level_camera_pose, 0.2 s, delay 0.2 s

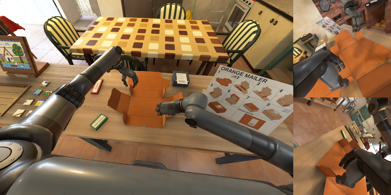R 107 562 290, 2 95 30, -100 0 9, 29, tips 17 24 123, 25 68 124, 6 70 124, -15 72 121. L -115 563 511, -1 99 -17, -99 0 10, 33, tips 17 -21 123, 26 -71 125, 6 -71 125, -15 -72 121. Base. Head 6 54. Camera 668, 0 81 58, 100 0 0
R527641323502595530400500509029t500500500i500500500m500500500r500500500 L471641378499599483401500510033t500500500i500500500m500500500r500500500 B500500500 E500500

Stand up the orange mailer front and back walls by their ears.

R527642322502595530400500509033t500498501i500503501m500501500 L471643378499599483400500510032
